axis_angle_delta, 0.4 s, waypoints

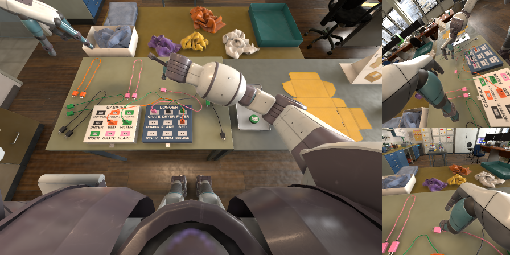R 611 133 167, 18 50 -85, 94 -35 -1, 20, tips 21 30 153, 22 86 155, 9 54 93. L 560 468 348, 0 0 -100, -26 97 0, 85, tips 22 14 152, 22 -129 153, 8 -54 93. Base. Head 0 69. Camera 91 0 697, 36 0 -93, 0 -100 0

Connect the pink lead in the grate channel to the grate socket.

right position: 0.3 0.9 -12.4; rotation: 0.73 -0.11 0.67 2.3; thumb: 0.0 0.0 0.0; index: 0.0 0.0 0.0; middle: 0.0 0.0 -0.1
left position: 0.0 0.0 0.0; gripper: 8.5; thumb: 0.0 0.0 0.0; index: 0.1 0.0 0.0; middle: 0.0 0.1 0.0
base: 0.0 0.0 0.0
